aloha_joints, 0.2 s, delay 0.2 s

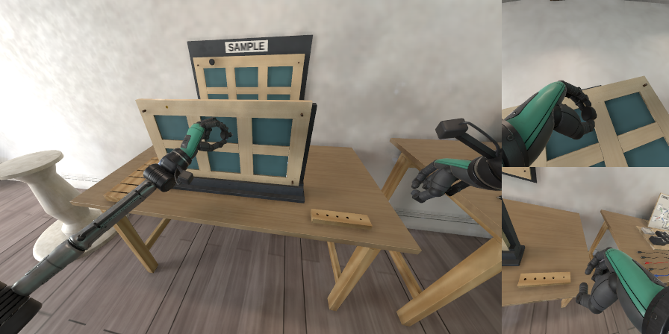R joints 37 61 -9 120 49 -87 64, 533 -312 983, 17 27 -95, 88 -47 2, 8, tips 18 30 106, 18 63 108, 7 43 74, -10 40 66, -21 39 60. L joints 36 50 -25 102 34 9 35, 650 197 1061, 78 -57 -26, -33 -1 -94, 25, tips 14 -26 124, 24 -67 125, 6 -66 125, -10 -43 56, -22 -42 51. Torso joints 205. Base. Head 10 24. Camera 168 16 1272, 82 16 -56, 17 -98 -3
[0.622, 0.867, -0.429, 1.773, 0.591, 0.151, 0.616, 0.26, 0.014, -0.026, 0.124, 0.024, -0.067, 0.125, 0.006, -0.066, 0.125, -0.010, -0.043, 0.056, -0.022, -0.042, 0.051, 0.646, 1.062, -0.163, 2.102, 0.863, -1.514, 1.118, 0.09, 0.018, 0.030, 0.106, 0.018, 0.063, 0.108, 0.007, 0.043, 0.074, -0.010, 0.040, 0.066, -0.021, 0.039, 0.060, 0.205, 0.000, 0.000, 0.000, 0.174, 0.420]

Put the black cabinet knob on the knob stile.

[0.530, 0.813, -0.204, 1.681, 0.539, 0.273, 0.483, 0.10, 0.017, -0.042, 0.120, 0.023, -0.059, 0.123, 0.006, -0.060, 0.122, -0.010, -0.043, 0.056, -0.021, -0.041, 0.052, 0.646, 1.062, -0.163, 2.103, 0.862, -1.514, 1.118, 0.09, 0.018, 0.030, 0.106, 0.018, 0.063, 0.108, 0.007, 0.043, 0.074, -0.010, 0.040, 0.066, -0.021, 0.039, 0.060, 0.205, 0.000, 0.000, 0.000, 0.172, 0.421]
